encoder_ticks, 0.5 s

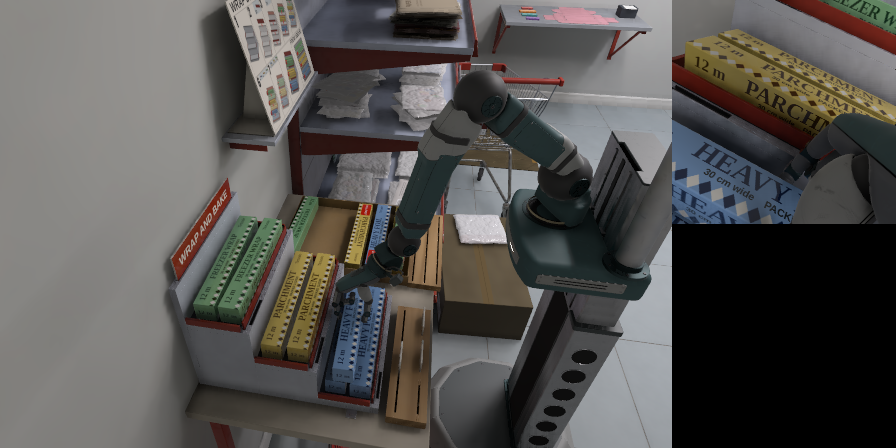R joints -25 44 122 -27 31, 520 249 965, -1 34 -94, 100 1 0, 31, tips 14 11 124, 14 70 126, 7 45 63. Torso joints 788. Base. Camera 407 986 1845, 15 -77 -62, -98 -19 -1
1763,2545,3438,1742,2400,31,14,11,124,14,70,126,7,45,63,788,0,0,2048

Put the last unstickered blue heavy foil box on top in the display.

1766,2571,3506,1508,2392,34,15,13,124,15,80,126,6,43,72,788,0,0,2048
